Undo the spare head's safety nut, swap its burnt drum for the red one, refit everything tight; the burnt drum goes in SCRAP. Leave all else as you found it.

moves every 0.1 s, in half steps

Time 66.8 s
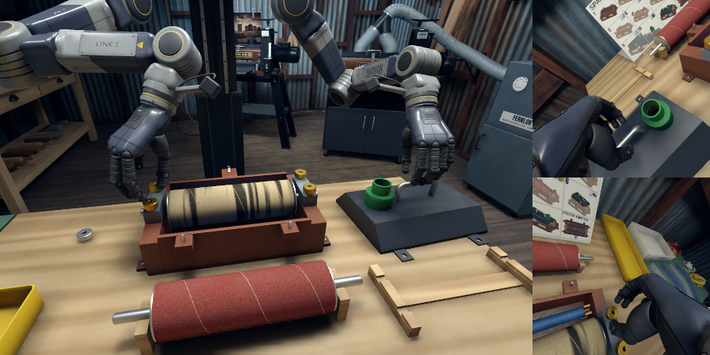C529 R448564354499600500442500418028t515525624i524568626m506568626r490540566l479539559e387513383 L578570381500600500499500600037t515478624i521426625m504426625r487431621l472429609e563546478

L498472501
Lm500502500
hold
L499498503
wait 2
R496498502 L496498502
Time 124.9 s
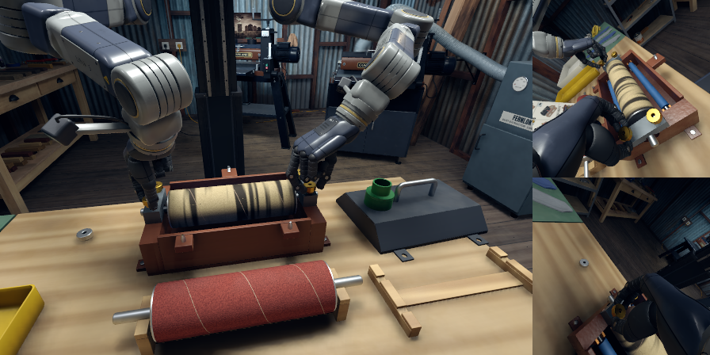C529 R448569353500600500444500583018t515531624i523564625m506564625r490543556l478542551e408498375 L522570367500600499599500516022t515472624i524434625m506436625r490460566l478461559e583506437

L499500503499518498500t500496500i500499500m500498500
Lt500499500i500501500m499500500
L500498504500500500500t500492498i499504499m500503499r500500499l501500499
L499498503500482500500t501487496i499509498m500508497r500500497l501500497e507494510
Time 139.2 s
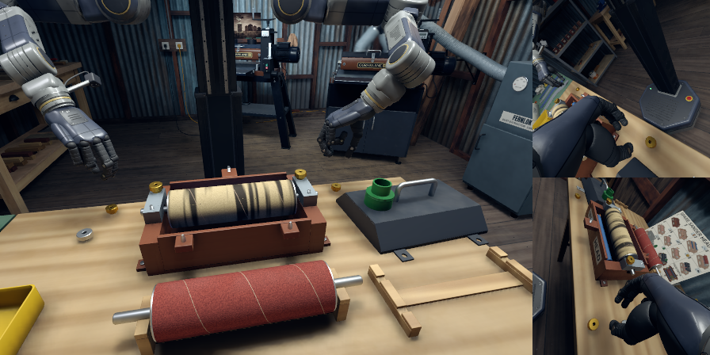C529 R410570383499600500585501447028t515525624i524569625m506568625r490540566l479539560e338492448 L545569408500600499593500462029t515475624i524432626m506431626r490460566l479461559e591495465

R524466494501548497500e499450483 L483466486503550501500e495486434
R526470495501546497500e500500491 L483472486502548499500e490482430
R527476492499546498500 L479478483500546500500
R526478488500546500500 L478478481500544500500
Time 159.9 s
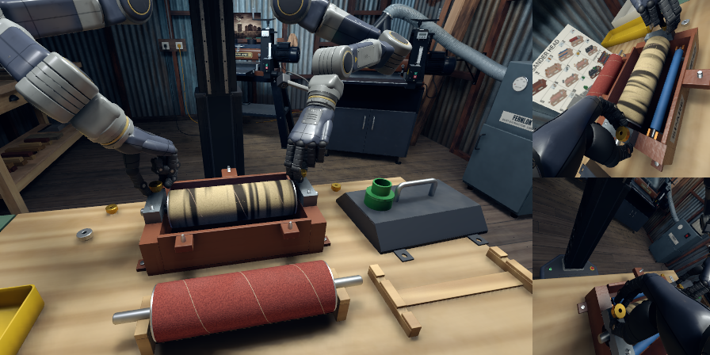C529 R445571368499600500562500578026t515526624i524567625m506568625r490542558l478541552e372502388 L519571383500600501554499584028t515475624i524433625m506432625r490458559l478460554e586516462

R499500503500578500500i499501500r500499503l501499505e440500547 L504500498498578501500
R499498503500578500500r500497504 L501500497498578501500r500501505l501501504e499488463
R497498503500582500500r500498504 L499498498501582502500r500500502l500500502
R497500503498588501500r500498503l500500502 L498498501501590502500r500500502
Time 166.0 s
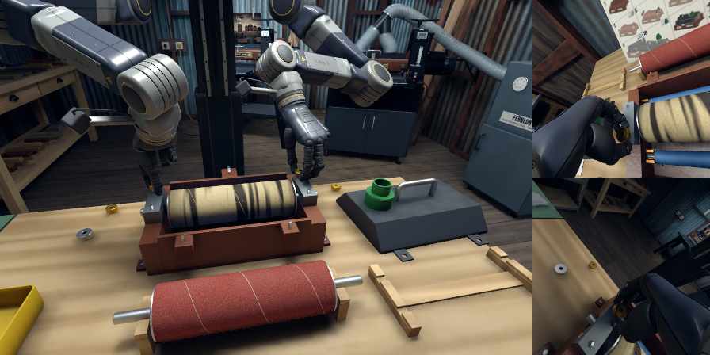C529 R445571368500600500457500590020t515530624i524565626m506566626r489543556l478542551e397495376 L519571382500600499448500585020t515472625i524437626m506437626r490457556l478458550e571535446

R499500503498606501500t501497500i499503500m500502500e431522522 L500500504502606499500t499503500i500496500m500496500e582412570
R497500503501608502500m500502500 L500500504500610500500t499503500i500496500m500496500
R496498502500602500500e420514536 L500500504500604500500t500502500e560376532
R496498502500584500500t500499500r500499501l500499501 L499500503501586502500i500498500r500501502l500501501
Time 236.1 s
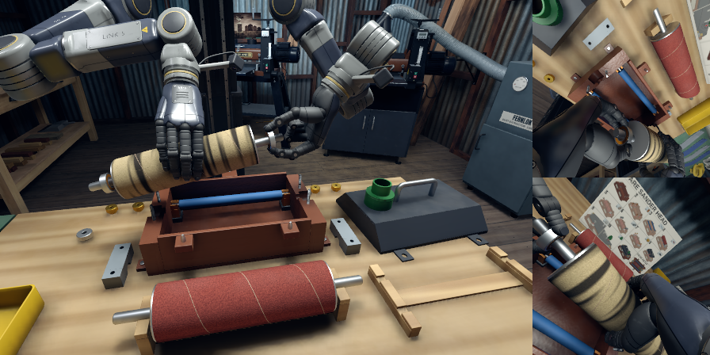C529 R466557365491600498523500403065t516508624i522588625m505589626r488589622l473585609e386518386 L504548372404520481482402491026t513475624i524435625m506433626r490457556l478458551e561546448

L502498505563490513500e522462451
L502496505553490511500
hold
L502496505491504500500
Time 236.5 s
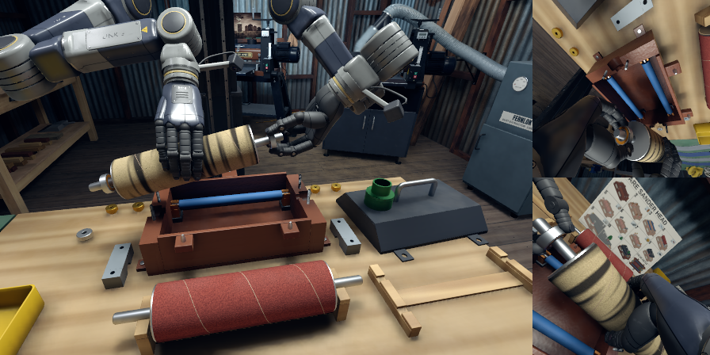C529 R466557365491600498523500403065t516508624i522588625m505589626r488589622l473585609e386518386 L504548372404520481490411456027t515475624i524434625m506433626r490457556l478458551e563540441

Ri498470496l501497501 L502498505460510494500e504508524
L502498505443512491500
L502496505436514489500t502469489i498516495m500514494
Ri498469496l500499500 L504496505433514488500
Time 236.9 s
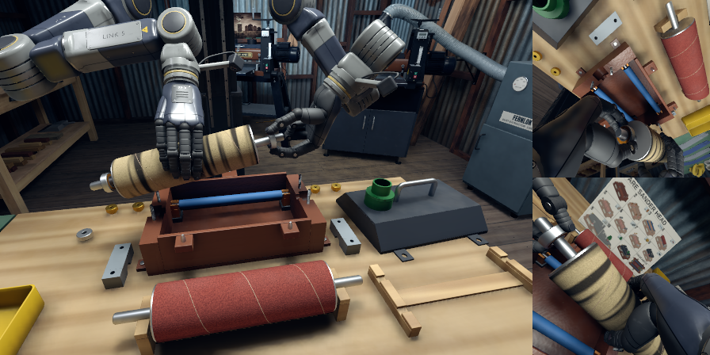C529 R466557365491600497523499403065t517508624i522588625m505589626r488589622l473585609e387518386 L504548372404519481482402493025t525475624i523434625m505436625r490457556l478458551e562545449

L504498505433514487500t494470489e476534559
L502498505433514487500t491471489
L502496505431514487500t488471489
L504496505431514487500
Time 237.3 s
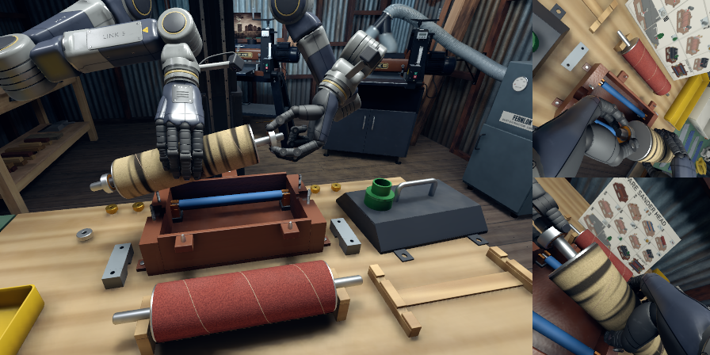C529 R466557365491600497523499403065t517508624i521588625m505589626r488589622l473585609e386518386 L504548372404519481474413542024t527473624i523434625m505436625r490457556l478458551e554553462

L504498505431514487500t487472490e428536559
L502498505431514487500t487472489
L502498505430514486500
L502498504430514486500t488472489i498516495m501515494
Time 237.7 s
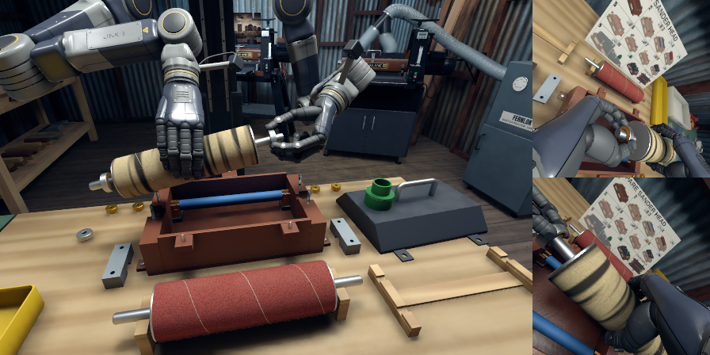C529 R466557365491600496523499403065t516508624i521588625m505589626r488589622l473585609e386518386 L504548372404519481474447581025t522473624i523434625m505434625r490457556l478458551e534561473

L503498503431514487500
L503496503431514487500
L502498505430514486500
L504498505430514486500t493472489i498514495m500518492
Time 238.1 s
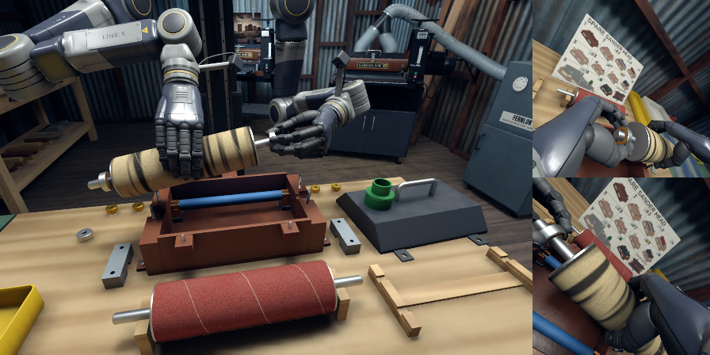C529 R465557365491600496523499403065t517508624i521588625m505589626r488589622l473585609e386518386 L504548372404520482481496598026t516474624i523435625m506432626r490457556l478458551e514563472

Rt500553483l501498500 L504498505435512488500
L505498506445510490500
L505498506i499512496m499518492
L505498506508496503500
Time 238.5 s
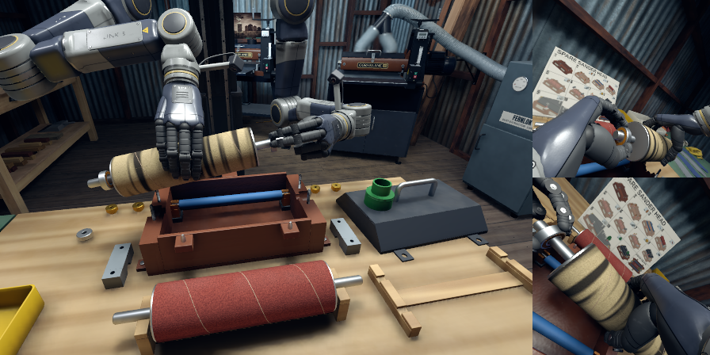C529 R466557365491599496523499403065t516508624i521588625m505589626r488589622l473585609e387518386 L504548372404520482489531594026t514474624i523436625m508432626r490457556l478458551e517563473

L504496505536490508500
L502496505553488511500
L504498505562488511500t502472491i498510497
L506498504565486512500t506473491m497521491
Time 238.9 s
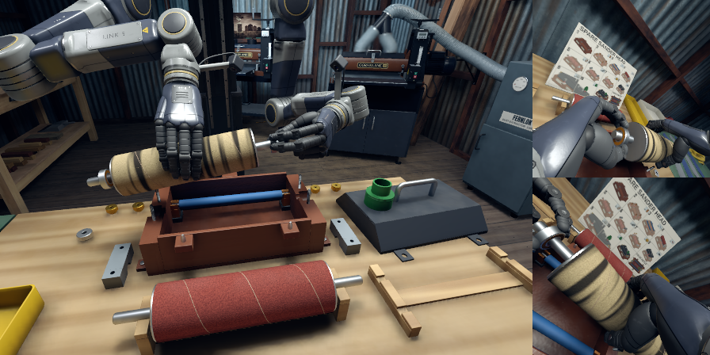C529 R465557365491600497523499403065t516508624i521588626m505589626r488589622l474585609e387518385 L504548372404520482480493598024t504473623i524439624m509430626r490457556l478458551e514563473

L507498506565486512500t511473492
L507498506567486513500t513470491i499508498m496525490
Rl499496501 L504500505567486513500t509476492i499508498
Rt506555483i498473496m500483496r500492500 L500500504567488513500m499509497
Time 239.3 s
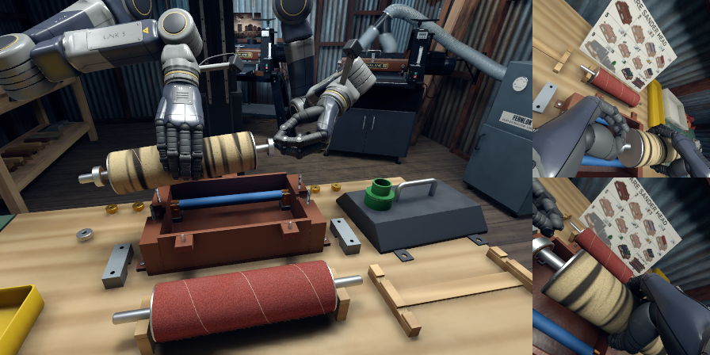C529 R465557365490599497524500403065t509506624i522586626m505588625r488590622l474588608e387518386 L506548372404519481473445579000t514452618i522446623m506445622r490457556l478458551e535561472

L498498505567488513500t501517506i501492502m501490504r500502507l501502506
Rt510555483l498494501 L498498505553490511500m501488504
L498500505527496506500i501492502m501488504
Rt511555483 Lt500506502
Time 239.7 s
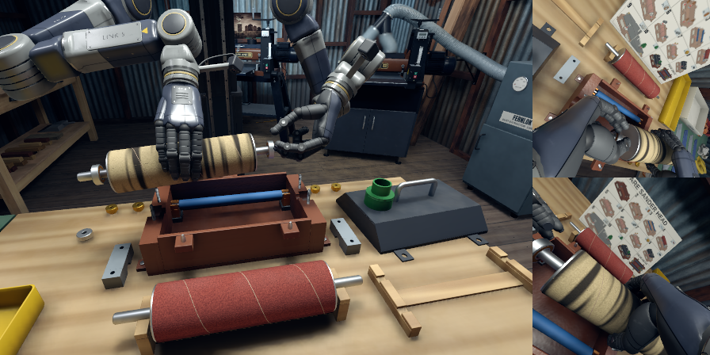C529 R465557365490599497524500403065t511506624i521586626m504588625r488589622l473587608e386518386 L506548372404519481473419552016t515467624i523438625m507435626r490459563l479460556e550556465

Lr500500502l500500502
R500490504500500500500 L500498504500500500500m500499501r500500502
Rt509556483l498496501 Lm499501500r500500502l500500502
L497500503m499502500
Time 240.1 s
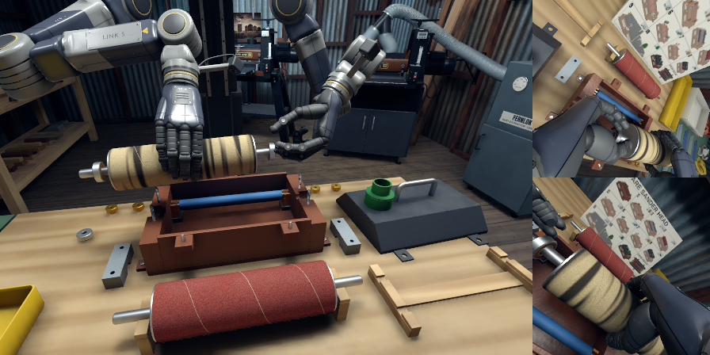C529 R465557365489599497525500403065t514506624i521586626m504587625r488588622l473586608e386518386 L506547372404519480473419552019t515469624i523438625m507433627r490459565l478461559e550555465

Lm499503499r500501501
Lm499503499
Lt500506500i500493500m499496499
Lt500515500i500485500m499486499
R500490500499504498500 Li500485501m499483499
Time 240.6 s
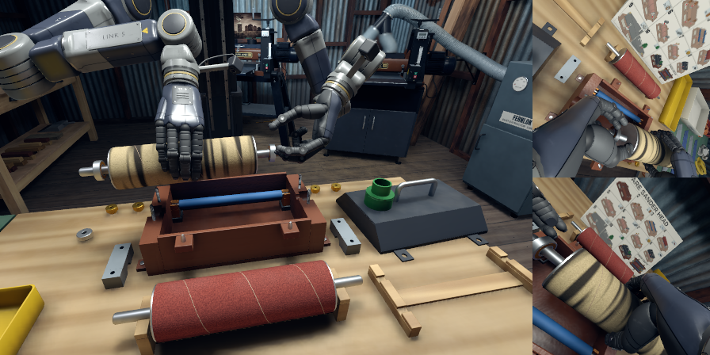C529 R465557365489599497525500403065t515506624i521586626m504587625r488588622l472586609e386518386 L506547372404519480473419552037t515478625i523428625m506426625r490460566l478461559e550555465

Li500491500m499485499
Lt500504500m499491499
hold
Ri499470496r500493499l501500500 L504496505m500504500
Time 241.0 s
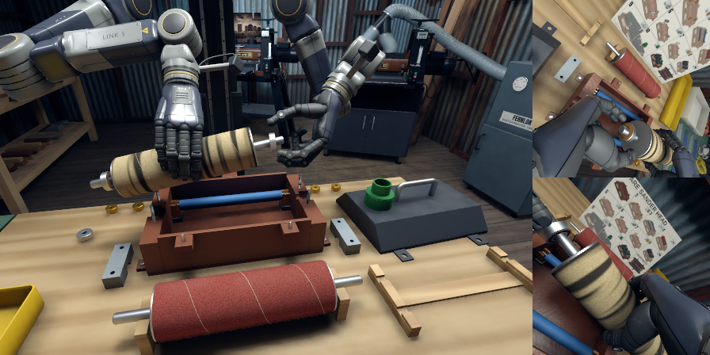C529 R465557365489599497524499403065t520508625i520588626m504588625r488587622l471583609e386518386 L506548372404519481473419552052t515485625i523422625m505414624r490460566l478461559e550555465

L516494506m501507501
Rt501554483l501499500 L526494510
L531492510
Rt500554483r501492500 L526494508
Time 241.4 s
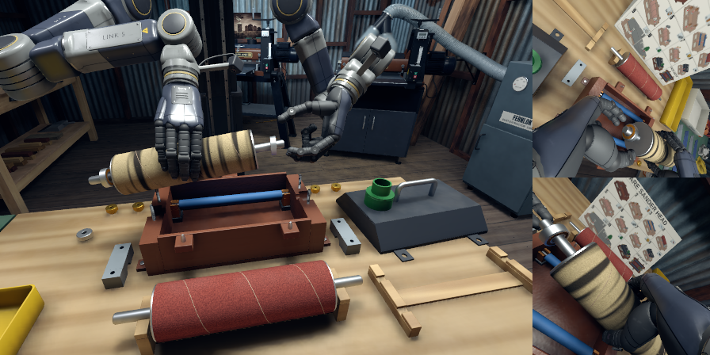C529 R465557365490599497523500403065t520508625i520588626m504588625r487587622l472584609e386518386 L512546373404519481473419552049t515485625i523422625m506421625r490460566l478461559e551555466

L514496507
Rt499554483
hold
Rt498554483r501493500l501500500
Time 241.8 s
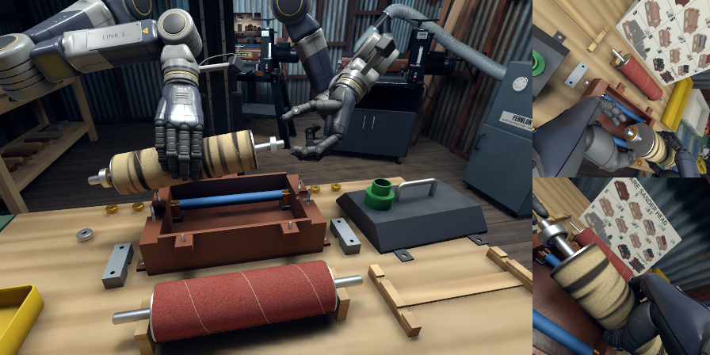C529 R465557365490599497524500403065t519508625i520588626m504588625r488587622l472584609e386518386 L513546373404519481473419552049t515485625i523422625m506421625r490460566l478461559e551555466

L497498503493502499500
R499490503500498500500 L499498503476504495500
R497490503499498498500t499554483i500470496l500498501 L499498503456508491500
R497490503499498498500 L497498503434514486500e423528535
